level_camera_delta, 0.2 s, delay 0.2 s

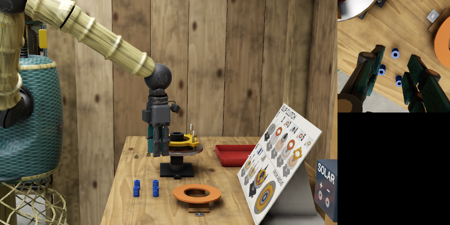R -30 380 1352, 1 100 0, 37 0 -93, 38. Base. Camera 512, 0 19 98, 100 -1 0

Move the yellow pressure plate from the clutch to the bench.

R536422565500523501500 B500500500
